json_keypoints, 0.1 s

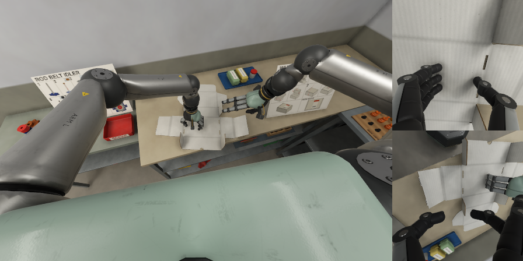R 455 -304 174, 20 27 -94, 16 94 31, 44, tips 0 -31 129, 23 102 129, 0 30 130, -23 102 129. L 511 -66 20, 0 -1 -100, 22 98 -1, 61, tips 0 40 145, 23 -38 147, 0 -39 147, -23 -38 147. Base. Head -11 62. Camera 116 -14 698, 46 -9 -88, -18 -98 0
{"right": {"points": [430.8, -336.6, 286.7, 449.7, -333.9, 164.1, 459.9, -274.1, 183.5], "thumb": [0.0, -31.4, 128.6], "index": [23.0, 102.4, 129.4], "middle": [0.0, 29.9, 130.4], "ring": [-23.0, 102.4, 129.5]}, "left": {"points": [510.8, -65.3, 140.4, 519.6, -26.9, 20.0, 502.1, -106.1, 20.8], "thumb": [0.0, 40.1, 145.0], "index": [23.0, -38.2, 146.7], "middle": [0.0, -38.7, 146.7], "ring": [-23.0, -37.8, 146.6]}, "base": [0.0, 0.0, 0.000], "head": [-0.185, 1.080]}

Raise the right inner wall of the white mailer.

{"right": {"points": [427.5, -358.0, 249.1, 446.6, -353.1, 126.5, 456.3, -293.1, 147.2], "thumb": [0.0, -31.0, 128.3], "index": [23.0, 102.3, 129.5], "middle": [0.0, 30.2, 130.5], "ring": [-23.0, 102.3, 129.5]}, "left": {"points": [509.5, -65.8, 132.5, 516.9, -34.5, 12.2, 502.6, -99.1, 12.7], "thumb": [0.0, 37.8, 145.3], "index": [23.0, -42.8, 147.6], "middle": [0.0, -35.6, 146.7], "ring": [-23.0, -38.6, 146.7]}}
